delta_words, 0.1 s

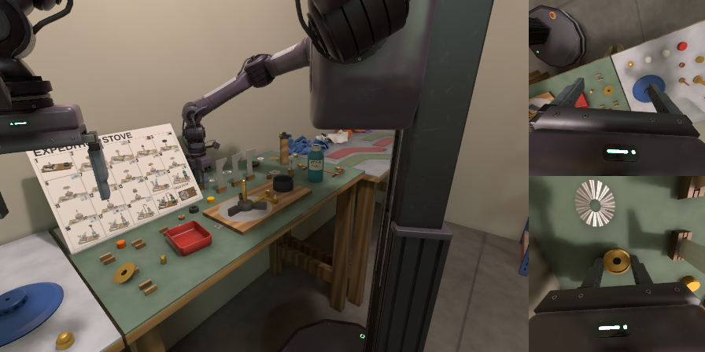R -268 418 1004, 0 100 0, 74 0 -67, 47. L -293 153 333, 0 100 0, -92 0 -40, 110. Base. Camera 434, -1 36 93, 100 4 0

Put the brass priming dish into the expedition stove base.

R right 1 tipaway 0 close 10 L right 0 B500500500
